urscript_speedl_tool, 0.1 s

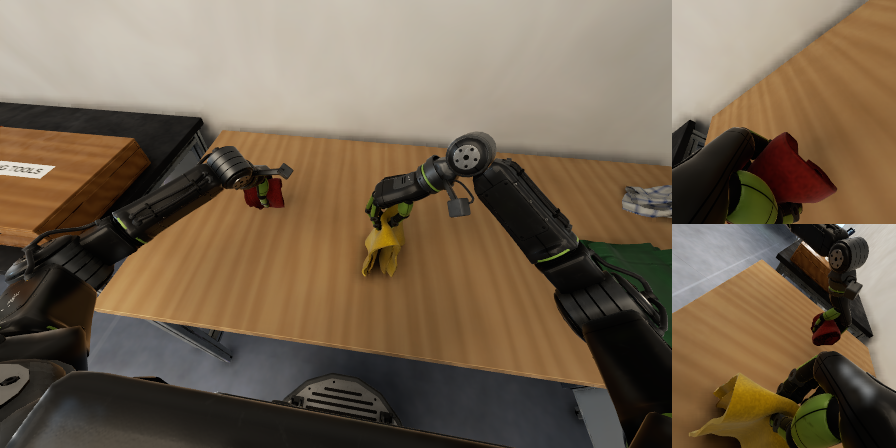R 110 447 353, -2 100 1, -98 -2 19, 5, tips 16 39 123, 22 59 126, 4 60 125, -13 55 123, -28 56 109. L -191 512 497, 0 100 1, 2 1 -100, 26, tips 15 -28 124, 21 -69 125, 4 -69 125, -13 -64 122, -28 -66 109. Base. Head 9 52. Camera 1390, 0 78 62, 100 0 0

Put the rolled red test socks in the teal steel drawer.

speedl(in_tool([-0.001, 0.000, -0.098, 0.00, 0.00, 0.00]), a=5) # right
rq_move(255) # right
set_thumb([0.000, 0.000, 0.000]) # right
set_index([0.000, 0.000, 0.000]) # right
set_middle([0.000, 0.000, 0.000]) # right
set_ring([0.000, 0.000, 0.000]) # right
set_little([0.000, 0.000, 0.000]) # right
speedl(in_tool([0.003, 0.013, -0.045, 0.00, 0.00, 0.00]), a=5) # left
rq_move(188) # left
set_thumb([0.000, 0.000, 0.000]) # left
set_index([0.000, 0.000, 0.000]) # left
set_middle([0.000, 0.000, 0.000]) # left
set_ring([0.000, 0.000, 0.000]) # left
set_little([0.000, 0.000, 0.000]) # left
set_base([0.000, 0.000, 0.00])
set_head([0.00, 0.00])
